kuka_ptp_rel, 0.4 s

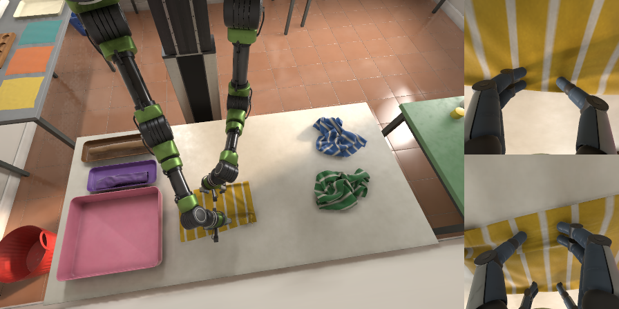R joints -17 43 31 42 -67 93, 657 30 20, 0 0 -100, 1 -100 0, 47, tips 0 -33 146, 12 32 146, -12 32 146. L joints -17 8 87 38 -83 106, 496 29 19, 0 1 -100, 1 -100 -1, 47, tips 0 33 146, 12 -32 147, -12 -32 146. Torso joints 681. Base. Camera 822 88 1057, -44 5 -90, 14 99 -1

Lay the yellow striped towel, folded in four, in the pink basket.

R: PTP_REL {A1 0.06, A2 1.32, A3 -3.35, A4 0.61, A5 1.42, A6 -1.51}
R: GRIP(47.9)
L: PTP_REL {A1 0.05, A2 0.16, A3 -0.45, A4 0.05, A5 0.15, A6 -0.18}
L: GRIP(48.6)
